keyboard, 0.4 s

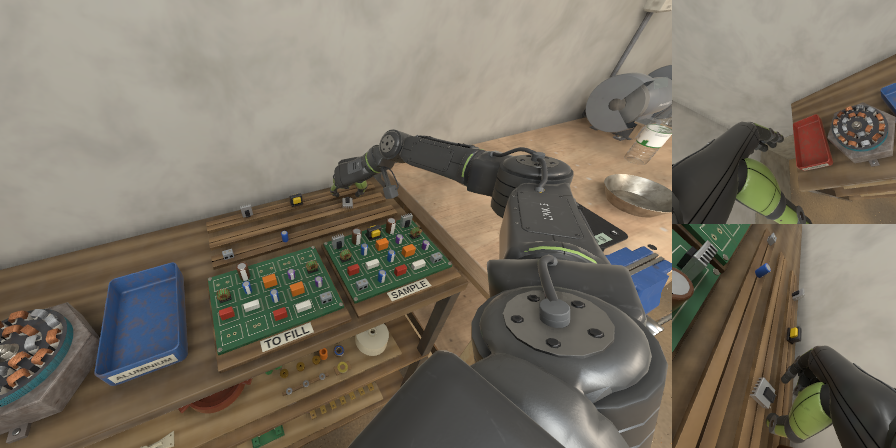R 33 514 668, -1 91 42, -100 0 -2, 28, tips 15 17 125, 15 76 125, 6 44 75, -10 41 66, -22 39 59. L -569 215 0, 0 100 0, 66 0 -75, 96, tips 15 12 123, 21 -106 124, 4 -106 125, -13 -107 122, -28 -104 102. Base. Head -42 43. Camera 545, 0 69 73, 100 0 0

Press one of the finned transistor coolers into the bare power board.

R> f2 s1 x1
